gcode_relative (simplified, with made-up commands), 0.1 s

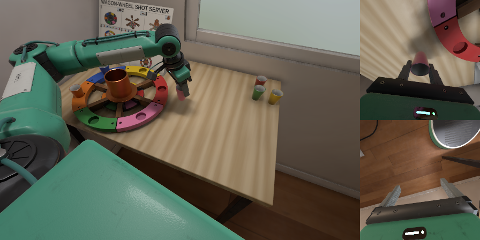R 337 -470 968, 0 0 -100, 0 100 0, 110. L 555 295 895, 23 -12 -97, 50 87 0, 46. Base. Head 32 50. Camera 119 40 1318, 54 33 -77, 52 -85 0

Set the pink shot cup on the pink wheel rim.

T2 G91 G1 X-21.6 Y13.4 Z1.1 A0.0 B0.0 C0.0 S35.7
